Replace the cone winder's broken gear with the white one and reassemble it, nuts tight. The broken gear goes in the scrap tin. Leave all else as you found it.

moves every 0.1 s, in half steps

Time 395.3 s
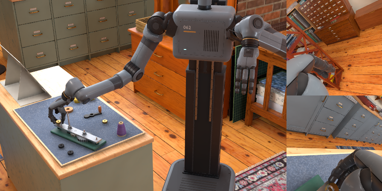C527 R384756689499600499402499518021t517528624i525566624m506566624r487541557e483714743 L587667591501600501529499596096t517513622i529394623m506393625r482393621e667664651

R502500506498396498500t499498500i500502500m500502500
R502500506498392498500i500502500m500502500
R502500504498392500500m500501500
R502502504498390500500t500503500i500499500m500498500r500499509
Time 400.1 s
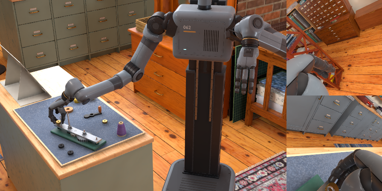C527 R384756689499600498404500528021t516528624i525566624m506565624r487541558e483714740 L587667592501600501529499596096t517513622i529394623m506393625r482393621e667664651

R502500502500410500500t500499500i500502500m500502500
R504500504500394500500t500499500i500502500e470474577
R502502506500392500500i500501500
R502504506498392498500
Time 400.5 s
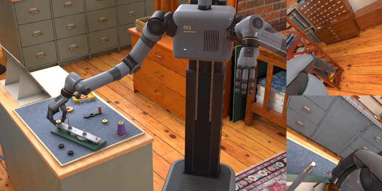C527 R384755689499600500410499457024t517527624i525568624m506567624r487542559e479709759 L587667592501600501529499596096t517513622i529394623m506393625r482393621e667664651

R502502504498392498500
R502500506498396500500
R500498506498404500500t500499500r500499502e433448467
R500498504498440498500
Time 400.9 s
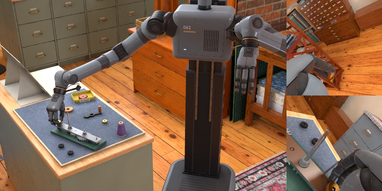C527 R384755689498600500466499406024t517527624i525568624m506567624r487541559e466696765 L587667592501600501529499596096t517513622i529394623m506393625r482393621e667664651

R502498500498478498500r500499503
R504500502t500499500m500501500r500500503
Rr500500502
hold
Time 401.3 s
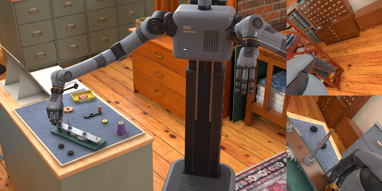C527 R384755689499600499475499403026t517526624i525568624m506568624r487541562e464694763 L587667592501600501529499596096t517513622i529394623m506393625r482393621e667664651

Rr500500502
Rr500500503
R502502504t500499500r500500503
Ri500501500r500500502
